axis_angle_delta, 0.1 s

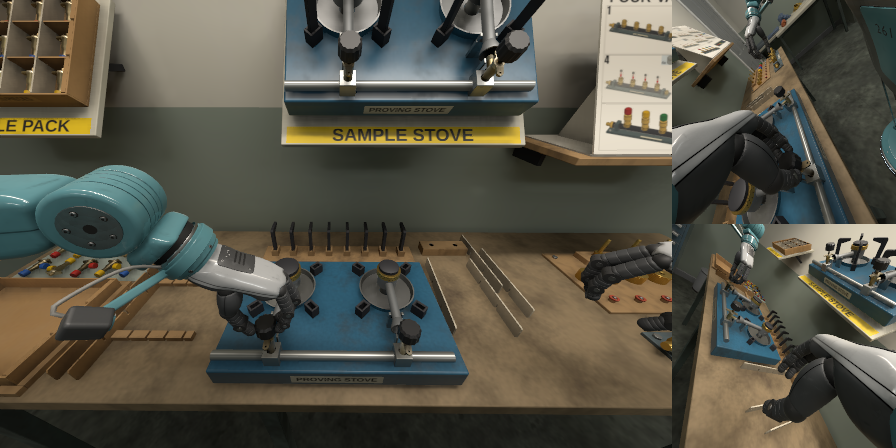R 406 -386 183, 18 20 -96, 64 72 27, 45, tips 15 17 124, 22 76 125, 4 77 125. L 405 101 143, 0 0 -100, -25 97 0, 24, tips 15 -26 124, 22 -65 125, 4 -65 125. Base. Head 0 33. Camera 212 0 438, 84 0 -54, 0 -100 0

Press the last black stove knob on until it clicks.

right gripper: 4.5; thumb: 0.0 -0.1 0.0; index: 0.0 0.0 0.0; middle: 0.0 0.1 0.0
left position: 0.0 0.0 0.0; rotation: -0.33 -0.66 -0.67 0.8; gripper: 0.9; thumb: 0.1 -1.3 -0.3; index: -0.1 0.8 -0.3; middle: 0.0 0.4 -0.2
base: 0.0 0.0 0.0
head: -0.1 0.1
